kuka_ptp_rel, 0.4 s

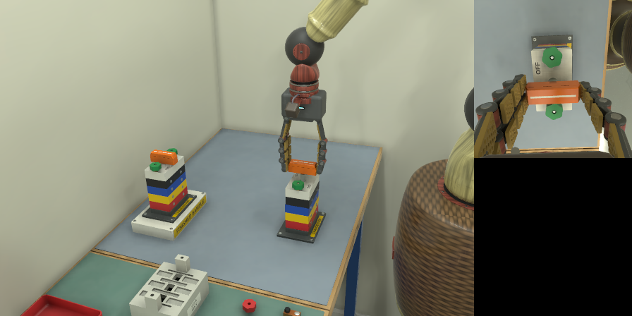R joints -1 -9 34 116 0 39 96, 425 7 176, 0 0 -100, -100 8 0, 67. Torso joints 270. Camera 244 1006 705, 29 -84 -45, -95 -30 -5

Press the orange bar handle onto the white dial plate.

PTP_REL {A1 -0.08, A2 0.72, A3 0.70, A4 -0.12, A5 -0.01, A6 -1.29, A7 0.09}
GRIP(57.5)
